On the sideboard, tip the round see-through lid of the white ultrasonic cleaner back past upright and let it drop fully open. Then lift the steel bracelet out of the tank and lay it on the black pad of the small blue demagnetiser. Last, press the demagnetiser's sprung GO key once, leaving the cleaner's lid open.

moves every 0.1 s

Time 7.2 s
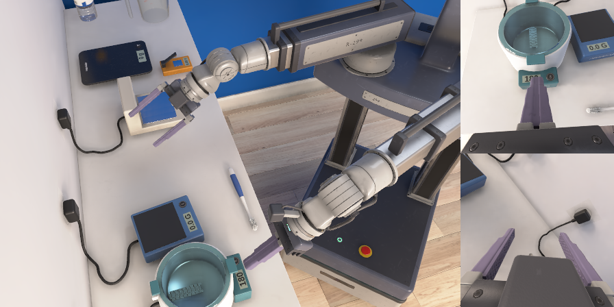C552 R446688418422554470439443555080e519654446 L507700337436574481472500596000e568654363

hold
hold
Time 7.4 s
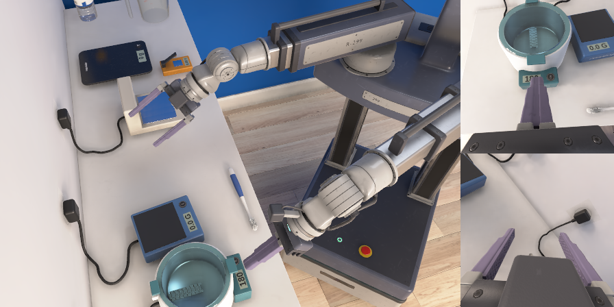C552 R446688418422554470439443555080e519654446 L507700337436574481472500596000e568654363

L498499499
L496499499
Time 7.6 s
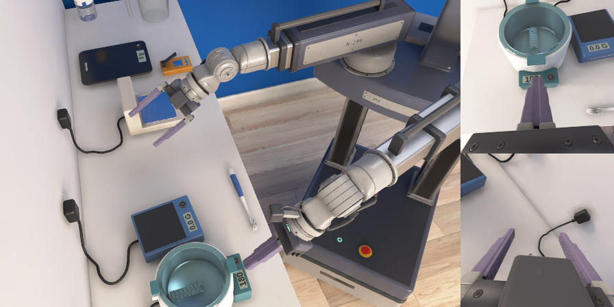C552 R446688418422554470439443555080e519654446 L506700336436574481472500596000e567654363

L492500498
L490500497
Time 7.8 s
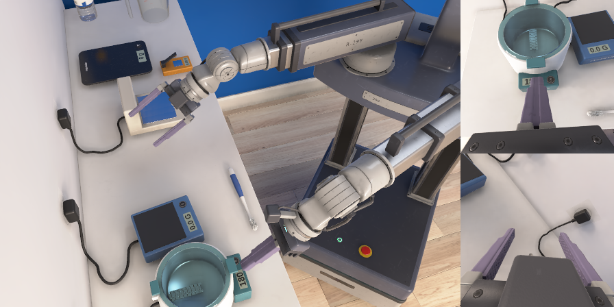C552 R446688418422554470439443555080e519654446 L505700336436574481472500596000e566654363

L489500497
L490499498
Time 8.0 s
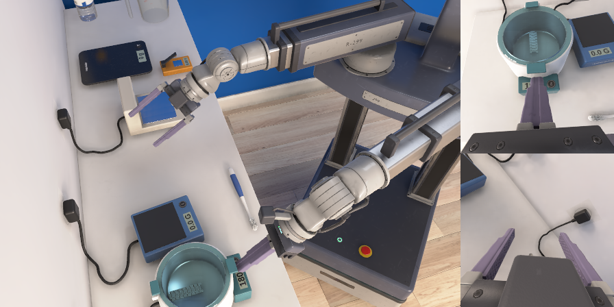C552 R446688418422554470439443555080e519654446 L502701336436574481472500596000e564654362

L492499498
L495499499
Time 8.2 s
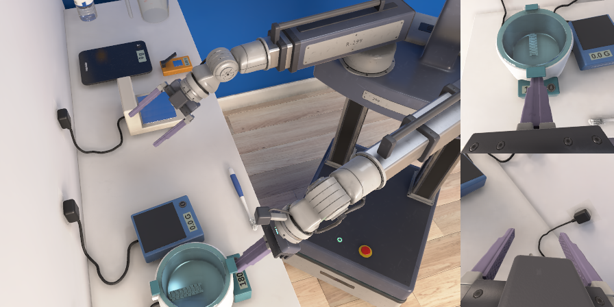C552 R446688418422554470439443555080e519654446 L501700335436574481472500596000e562654361

L498497499499500501500
L500494500499500503500
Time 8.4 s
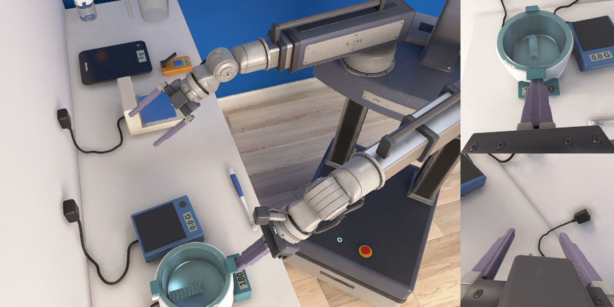C552 R446688418422554470439443555080e519654446 L500700335435574481472500596000e562654361

L501489500498500506500
L500485500498500509500
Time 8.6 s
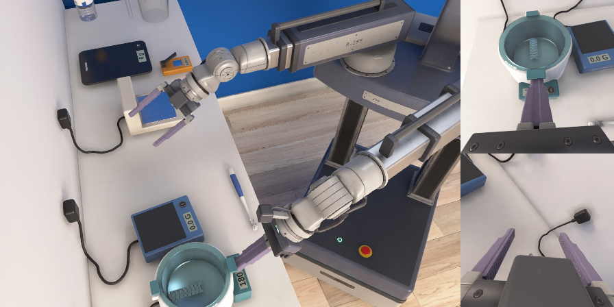C552 R446688418422554470439443555080e519654446 L500698335432570480472500596000e563654362

L498478499496500513500
L495473498496500515500
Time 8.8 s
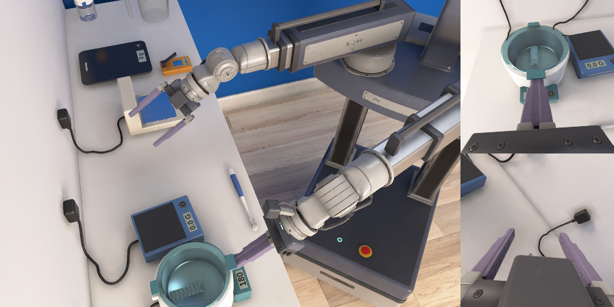C552 R446688418422554470439443555080e519654446 L500694335426564478472500596000e566654363

L491468496495500517500
L487465495495500518500
